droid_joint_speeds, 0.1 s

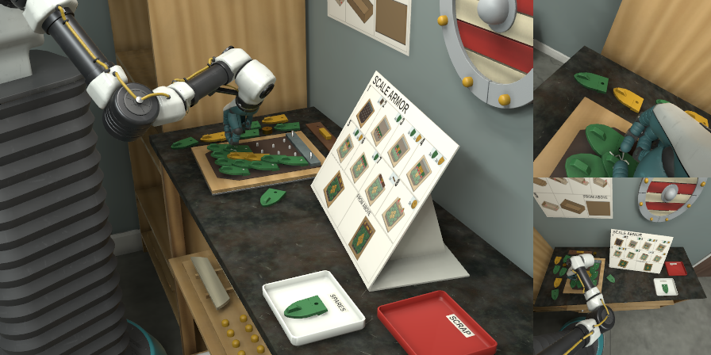R joints 3 42 98 78 -84 -51, 376 -334 46, -15 9 -99, 48 88 1, 3, tips 17 34 106, 18 60 108, 6 44 74, -10 40 66, -22 39 59. Torso joints 456. Base. Camera -688 -1567 748, 62 65 -44, 71 -71 -4

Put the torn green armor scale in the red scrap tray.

[0.00, -0.08, -0.10, -0.07, 0.01, -0.10, 0.97, 0.000, 0.000, 0.000, 0.000, 0.000, 0.000, 0.000, 0.000, 0.000, 0.000, 0.000, 0.000, 0.000, 0.000, 0.000, 0.000, 0.000, 0.000, 0.00]
